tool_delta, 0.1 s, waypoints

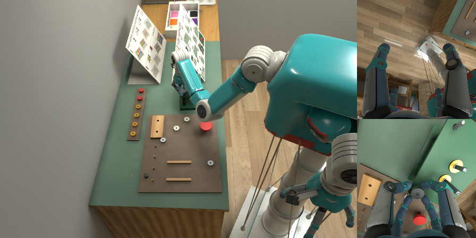R -39 1044 1045, 0 100 1, 96 0 -30, 33, tips 0 -23 123, 23 0 123, 0 24 123, -22 0 123. L 275 658 263, 0 100 0, -88 0 48, 126, tips 0 73 123, 73 0 123, 0 -73 123, -73 0 123. Base. Camera 1165, -4 77 64, 100 6 0

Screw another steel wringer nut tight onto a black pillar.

R500501501500500402503t500498499i501500500m500501501r498500500 L500500500 B499500500
